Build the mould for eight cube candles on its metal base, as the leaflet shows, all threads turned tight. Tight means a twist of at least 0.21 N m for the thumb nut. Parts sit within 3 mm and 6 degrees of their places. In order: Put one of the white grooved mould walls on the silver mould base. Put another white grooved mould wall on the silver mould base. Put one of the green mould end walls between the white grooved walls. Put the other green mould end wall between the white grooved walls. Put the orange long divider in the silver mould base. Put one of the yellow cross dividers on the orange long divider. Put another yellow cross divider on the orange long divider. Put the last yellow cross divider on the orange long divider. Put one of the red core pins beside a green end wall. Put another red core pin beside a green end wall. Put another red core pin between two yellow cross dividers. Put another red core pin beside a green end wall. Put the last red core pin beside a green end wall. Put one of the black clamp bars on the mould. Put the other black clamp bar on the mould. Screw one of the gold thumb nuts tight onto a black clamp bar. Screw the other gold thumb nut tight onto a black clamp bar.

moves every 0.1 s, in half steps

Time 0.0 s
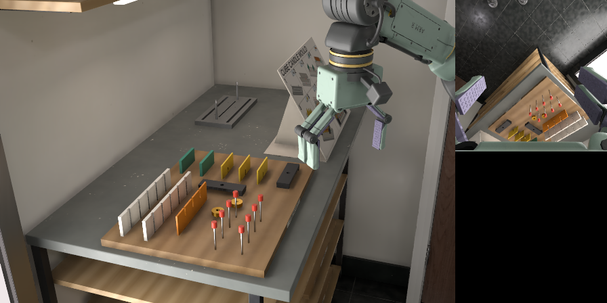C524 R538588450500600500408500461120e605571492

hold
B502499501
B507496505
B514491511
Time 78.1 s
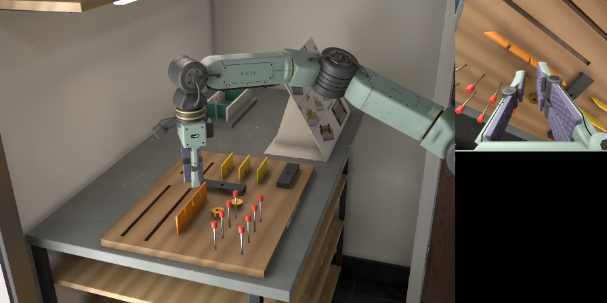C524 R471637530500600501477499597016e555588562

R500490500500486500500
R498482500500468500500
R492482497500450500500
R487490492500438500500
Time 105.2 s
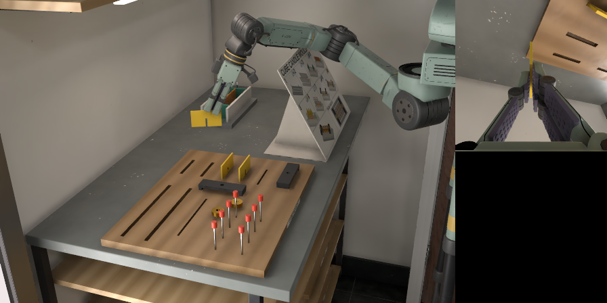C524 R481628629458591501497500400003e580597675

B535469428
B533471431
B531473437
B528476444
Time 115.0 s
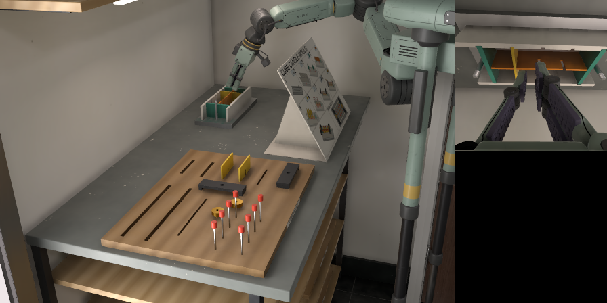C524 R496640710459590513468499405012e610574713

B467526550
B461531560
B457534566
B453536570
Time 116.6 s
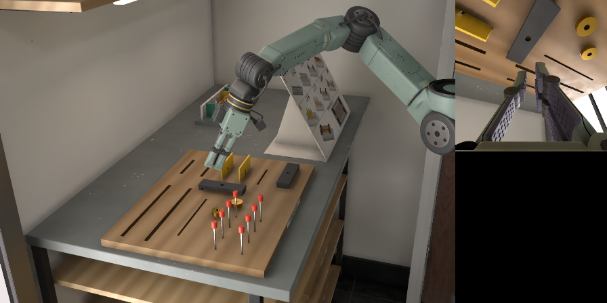C524 R482640557458590492518500402012e580574616

hold
hold
R500488500497514494500e490512502
R502474500494532489500e478522500
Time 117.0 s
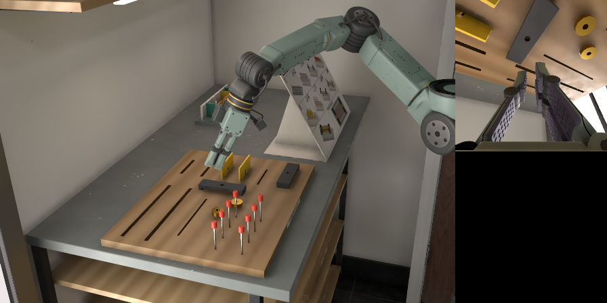C524 R482640557458591492517499401012e579575616

R505464505493548485500e469526495
R510462511493562481506e464528492
R520474521493570481500e465538496
R527490530495572483500e468550505
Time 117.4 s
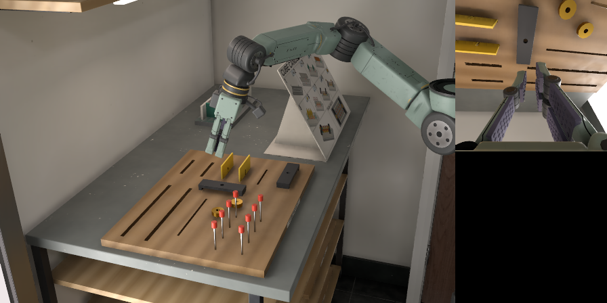C524 R485631560470595503471494405016e572582615

R533498537498572486500e471556509
R537500540502572488500e485532505
R542502544504574489500
R540502542507574491500
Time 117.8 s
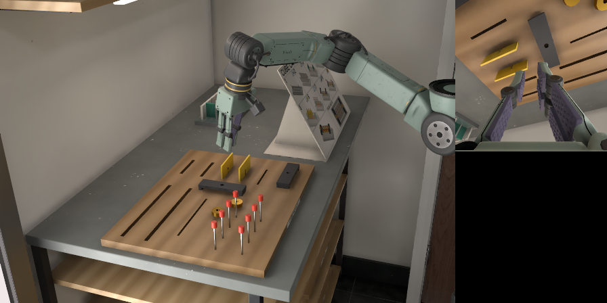C524 R493631568485598515425498434018e570588617

R535506539511574492500
R529514530513572496500
R519528519514572498500
R512542512516572501500
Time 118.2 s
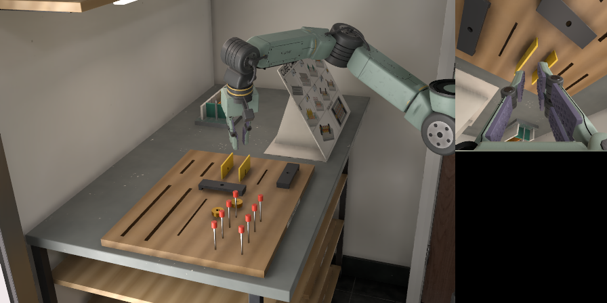C524 R498633575498596527403505477018e569584614

R505550507521570503500
R502548502521562505500
R500534500515546504500
R500522500511530502500
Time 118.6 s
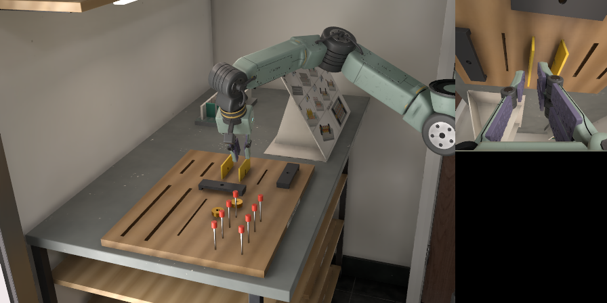C524 R500644576513591538404502529018e563586608

hold
R502504500502504502500
hold
R500500500
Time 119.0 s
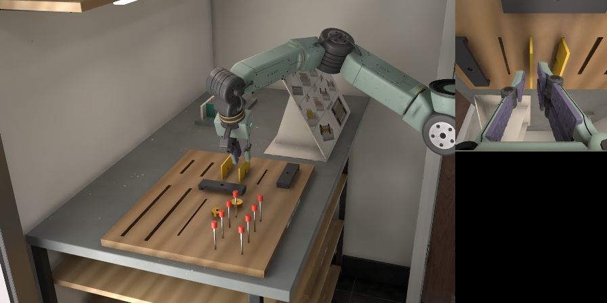C524 R500645576515591540406500535018e562586607

hold
hold
hold
R498500502
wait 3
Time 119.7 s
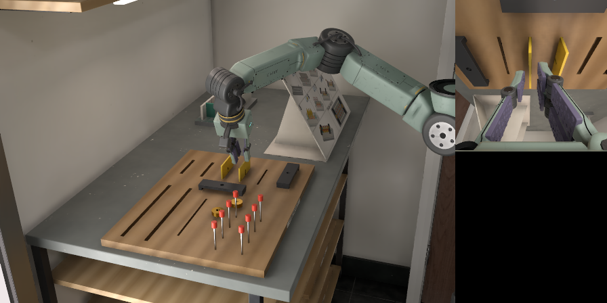C524 R499645576515591540406500535018e562586607

R502512498500500500493
R502524498500500498500
R500526498
R500518500
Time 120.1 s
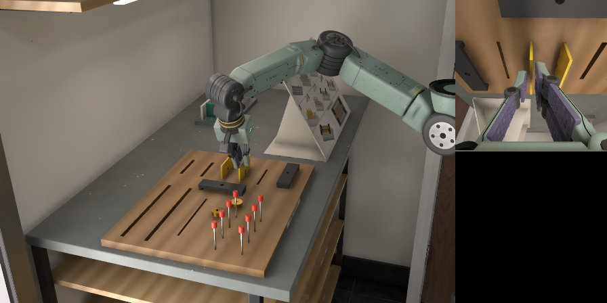C524 R500649576516590540406501535011e561588607

R502510500
R500502500
hold
R500500500500500500489
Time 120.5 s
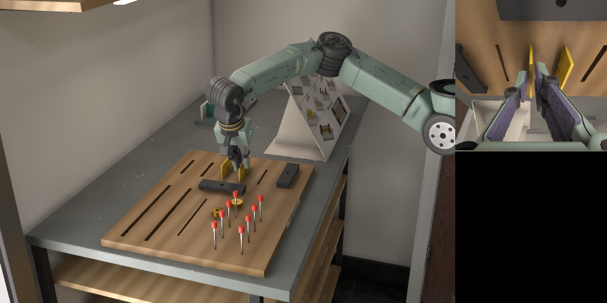C524 R500650576515590540406501535011e561588607

hold
hold
hold
hold
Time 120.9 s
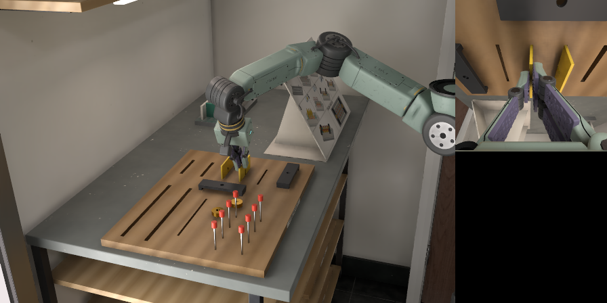C524 R500651576515590540406501535003e561588607

hold
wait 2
R500482500
R500462500
R497436496498494500500
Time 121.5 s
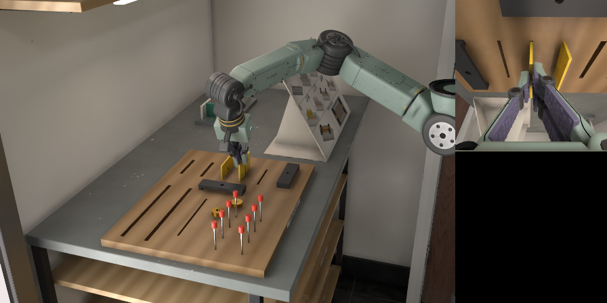C524 R500647576515591540406501535003e562587607

R496424490496486499500
R493438481487464496500
R487464472479440493500
R485484468479428495500
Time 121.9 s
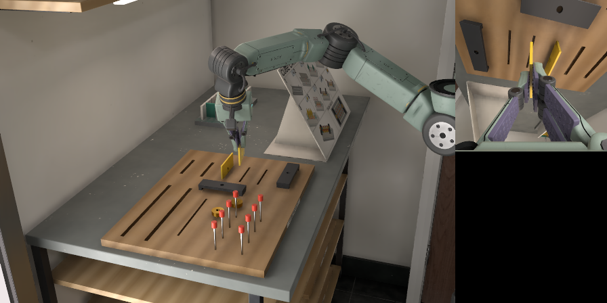C524 R498634572508594534401505509003e564583607

R482492465482426499500
R484494464484426501500
R484492466486424502500
R484492464488424504500
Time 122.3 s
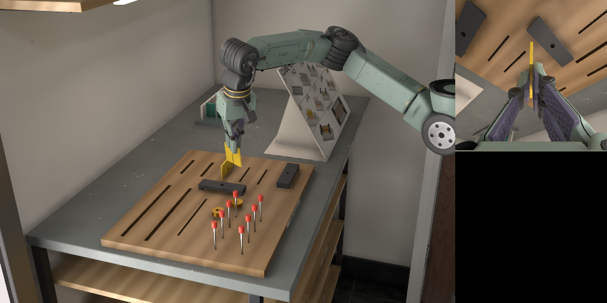C524 R494632564492597522412503453003e566586611

R484494464493426507500
R484494464496424511500
R484492464498422512500
R484490466502426514500
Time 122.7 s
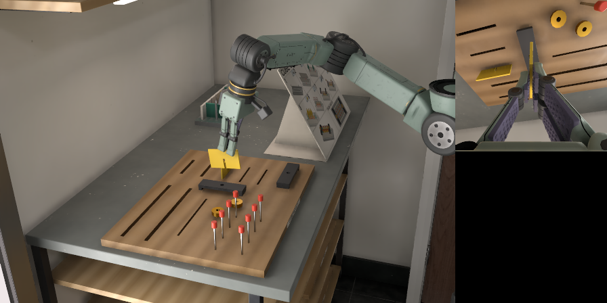C524 R491630556476597509452496412003e567590615

R484492466505426515500
R484494466507430517500
R485492468509436519500
R490494475509452515500
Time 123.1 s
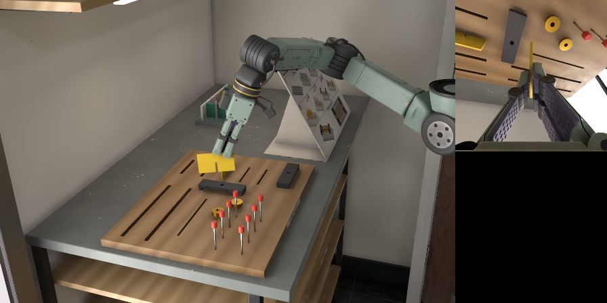C524 R488629549462592497503498400003e567594618

R493496485506470511500
R497498494501484506500
hold
R500500500500500500500
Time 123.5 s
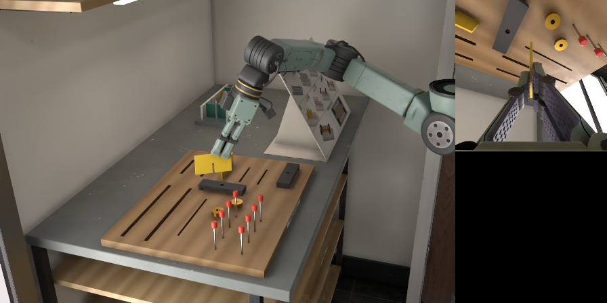C524 R487628547458590493518501402003e568596619

hold
B501499499
B505496493
B512490481
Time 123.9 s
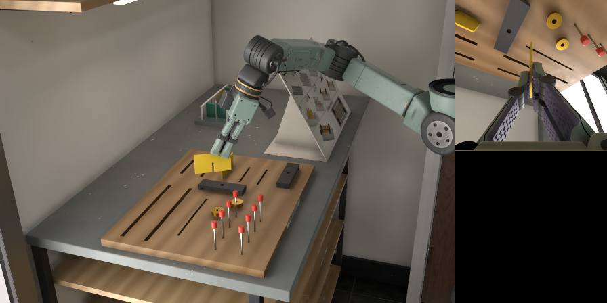C524 R487628549458590494517502401003e568596620

B520482467
B527474455
B533467445
B538463436
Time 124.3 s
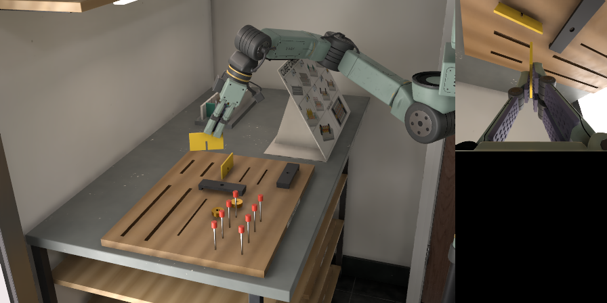C524 R481628587457590500504502400003e571596647

B541460431
B541459430
B542458428
B540460431
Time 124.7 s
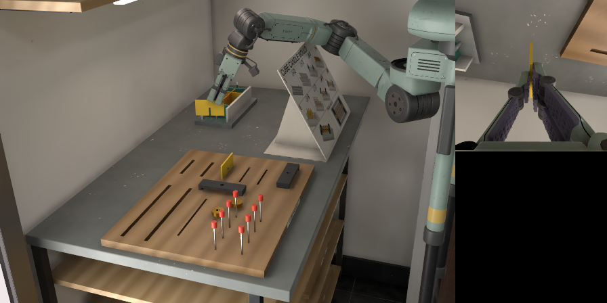C524 R483628642458590507486501401003e584596691

B537463436
B532469446
B527475455
B520481467
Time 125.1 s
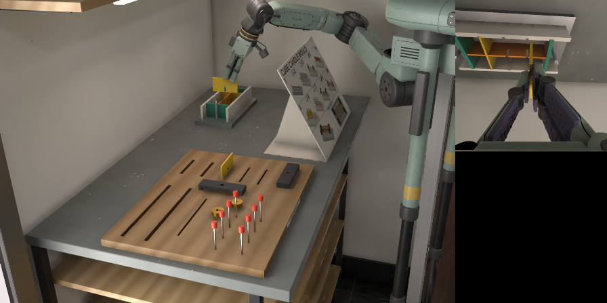C524 R496628701460590515467501406003e602596723

B511489481
hold
hold
hold
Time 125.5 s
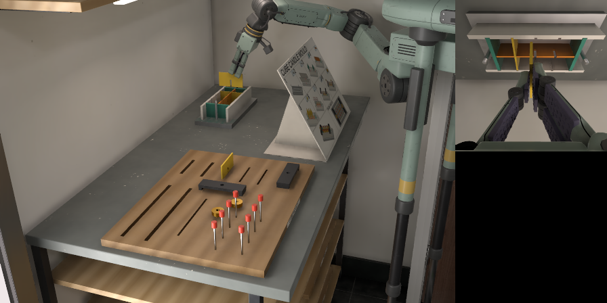C524 R499628710461590517463501407003e606596729

hold
hold
R492516499
R484530500
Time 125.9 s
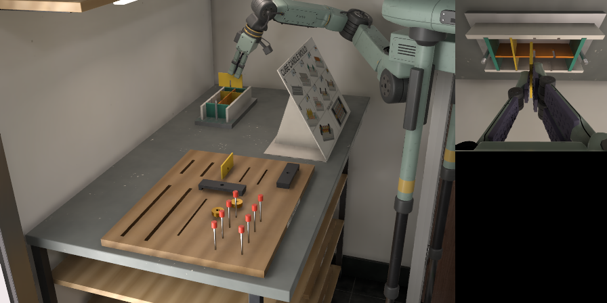C524 R499628710461590517463501407003e605596729

R483534502
R487524501
R493514498
hold
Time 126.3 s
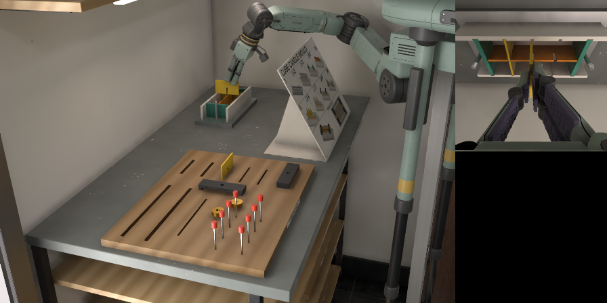C524 R496635710461590517463501407003e603599729

hold
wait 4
R499498498
hold
hold
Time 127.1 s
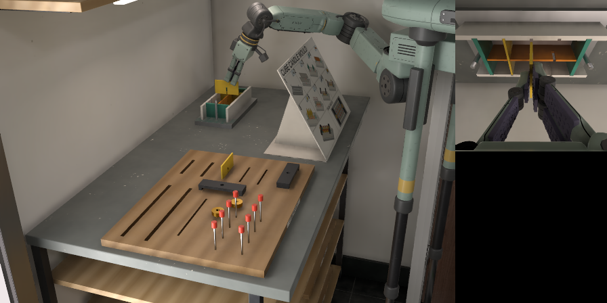C524 R495634710461590517463501407003e603599729

hold
Re506486498
Re515458490
R502500499e518438481
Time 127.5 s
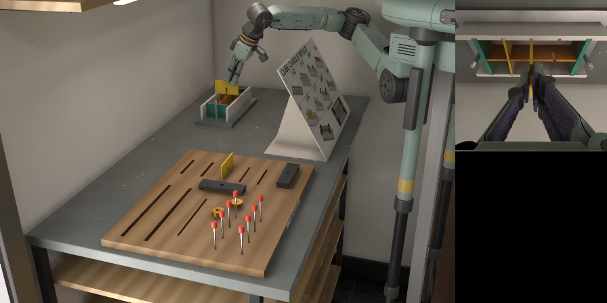C524 R495635710461590517463501407003e604594728

Re519432476
Re516432473
Re513434470
Re511438467
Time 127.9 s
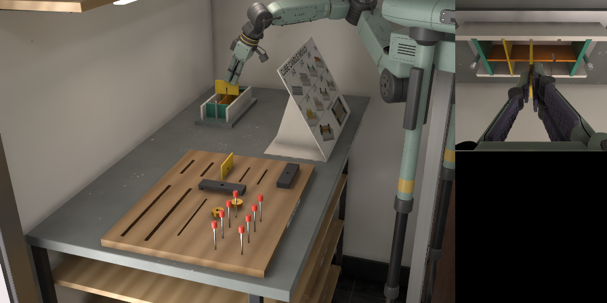C524 R496635710461590517463501407003e607580722

Re508454472
hold
hold
hold
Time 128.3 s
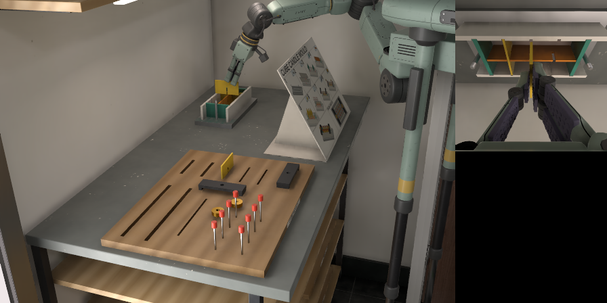C524 R496635710461590517463501407003e608574719

R501502502498500501500
R500504503e502514509
R500508503e501520513
R500510500e496522514
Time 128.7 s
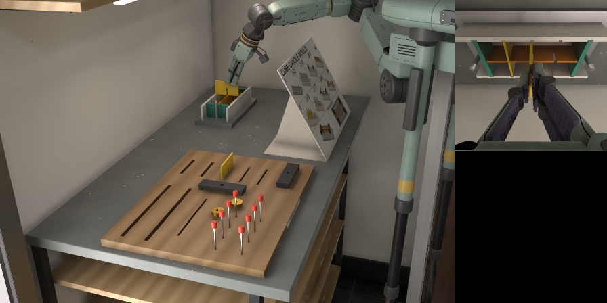C524 R496635711460590516463500407003e608576721

R499510498e498522513
R500510500e498522513
R500512500e498522513
R500512500e496522511
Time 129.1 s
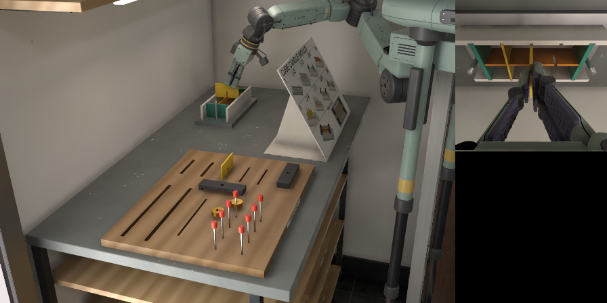C524 R496638710460590516463500407003e608581723

R500512500e496522511
R500512500e496524511
R500510500e499524511
R500512500e498524510
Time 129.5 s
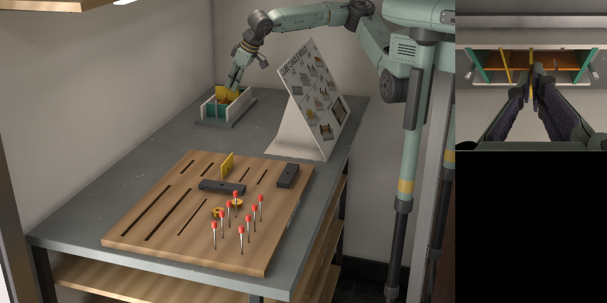C524 R496641710460590516463500407003e607586726

R500510500e497522508
R500512500e495524510
R500510500e498524510
R500512500e497524508
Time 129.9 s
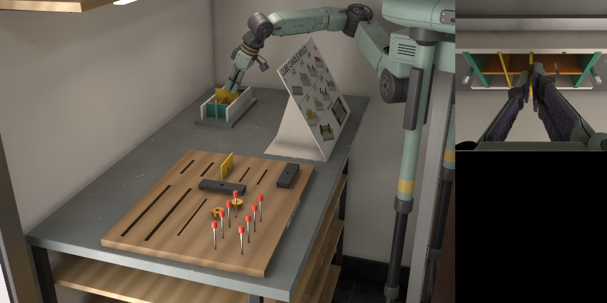C524 R496643710460590516463500407003e606591728

Re497516505
hold
hold
hold
Re502490496
